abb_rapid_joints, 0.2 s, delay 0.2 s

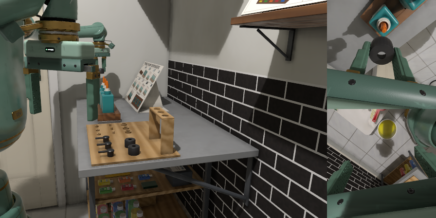R joints 57 61 -39 123 145 -149 43, 385 -314 257, -1 0 -100, -94 34 0, 110. L joints 122 102 -109 75 122 -116 151, 275 707 234, 1 1 -100, -67 -74 -1, 38. Torso joints 363. Base. Camera 536 -784 375, 6 97 -23, 100 -6 3
T_ROB_R: MoveAbsJ [57.1,61.3,-38.7,123.0,144.6,-149.1,43.4], vmax, fine, tool0;
T_ROB_R: g_MoveTo 110.0;
T_ROB_L: MoveAbsJ [122.4,102.0,-108.8,75.3,121.9,-116.5,151.0], vmax, fine, tool0;
T_ROB_L: g_MoveTo 38.5;
Set_torso [362.8];
Set_base [0.0,0.0,0.0];

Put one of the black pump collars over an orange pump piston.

T_ROB_R: MoveAbsJ [57.1,61.3,-38.7,122.9,144.6,-149.2,43.4], vmax, fine, tool0;
T_ROB_L: MoveAbsJ [121.8,101.0,-109.9,75.7,121.7,-114.5,151.3], vmax, fine, tool0;
T_ROB_L: g_MoveTo 28.5;
